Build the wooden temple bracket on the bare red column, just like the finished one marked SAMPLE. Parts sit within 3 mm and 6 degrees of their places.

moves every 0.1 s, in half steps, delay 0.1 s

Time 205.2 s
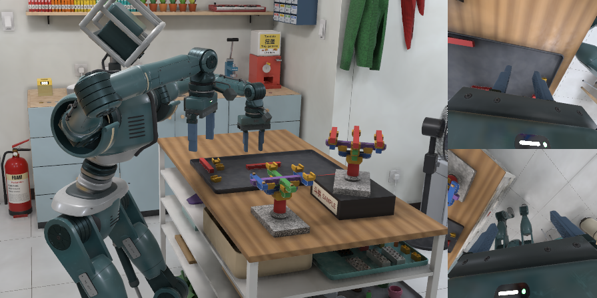C517 R487603605500600500468500405110e432561554 L528650744500600500404500472045e477594795

L454530593
L452530591500502502500e404540520
L454530591
L454530593
L454528593
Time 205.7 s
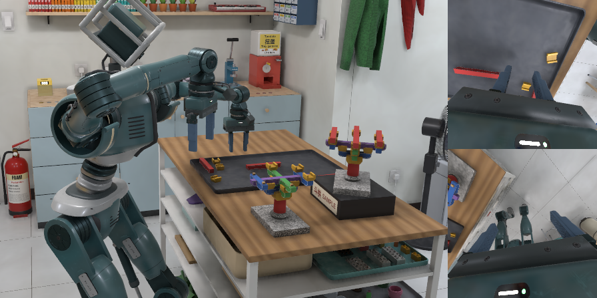C517 R487603605500600500468500405110e432561554 L515659769500600500403500474045e450605802

L454530591500502500500e418520495
L454530591e426518491
L454530591e436514489
L454532593e444512487
L459536585502502500500
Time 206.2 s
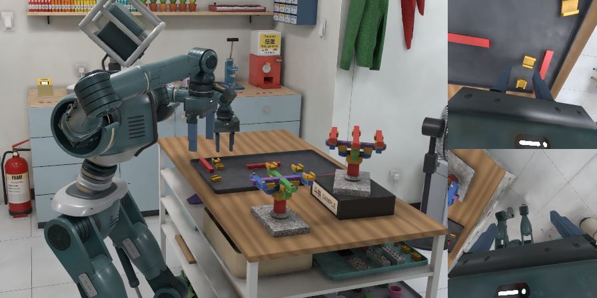C517 R487603605500600500468500405110e432561554 L502667795500600500403500475045e429610801

L463540573
L473540554
L486532528
L496520510
L500508502
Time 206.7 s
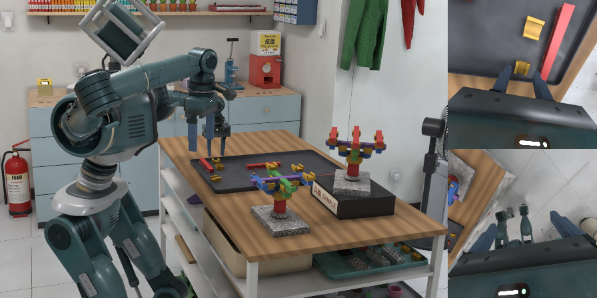C517 R487603605500600500468500405110e432561554 L494677810500600500403500476045e421611799

hold
hold
L500500500
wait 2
L500506500
L502514500
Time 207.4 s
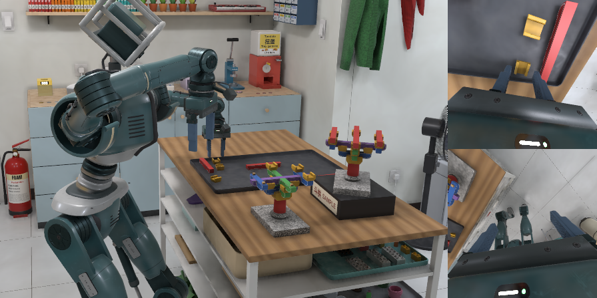C517 R487603605500600500468500405110e432561554 L494677810500600500403500476045e421611799

L502522500e502514498
L502526500e502514498
L500522500
L500514500
L500508500
